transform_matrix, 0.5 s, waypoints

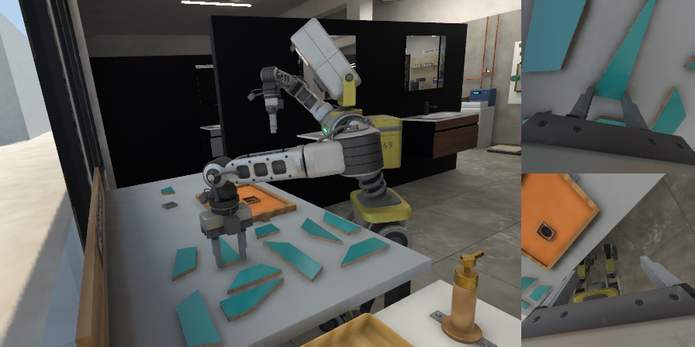R 301 -160 244, 0 0 -100, 0 -100 0, 110. L 396 457 18, 0 0 -100, -84 -54 0, 49. Base. Camera 245 1093 386, 10 -96 -25, -99 -8 -8
right matrix: 1.000 0.000 0.000 0.301 0.000 -1.000 0.000 -0.160 0.000 0.000 -1.000 0.244; gripper: 0.110
left matrix: 0.536 -0.844 -0.003 0.396 -0.844 -0.536 0.000 0.457 -0.001 0.002 -1.000 0.018; gripper: 0.049
base: 0.000 0.000 0.000

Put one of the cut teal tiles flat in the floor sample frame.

left matrix: 0.537 -0.843 0.000 0.397 -0.843 -0.537 -0.001 0.452 0.000 0.000 -1.000 0.060; gripper: 0.040
